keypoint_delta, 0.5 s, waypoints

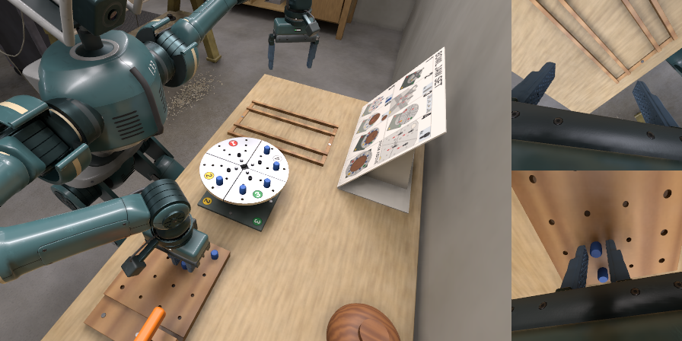R -121 576 254, 0 100 0, -91 0 40, 25. L 122 414 797, 1 100 1, -99 1 -15, 106. Base. Camera 617, 4 75 67, 100 -5 0

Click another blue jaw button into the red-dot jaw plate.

R501499500500500499500500499 L500500500 B500500500
